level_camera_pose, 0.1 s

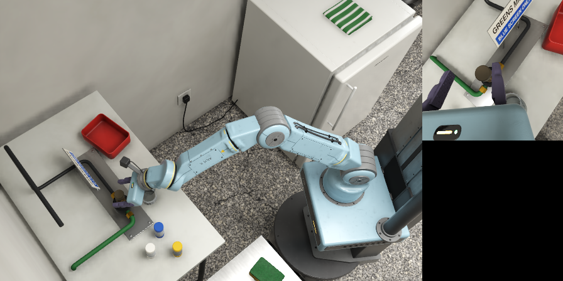R -212 1427 630, -82 57 10, 11 -1 99, 68. Base. Camera 1583, 4 87 49, 100 -5 0
R447857407418557510511499599068 B500500500

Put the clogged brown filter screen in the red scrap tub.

R445862407418557510511499599052
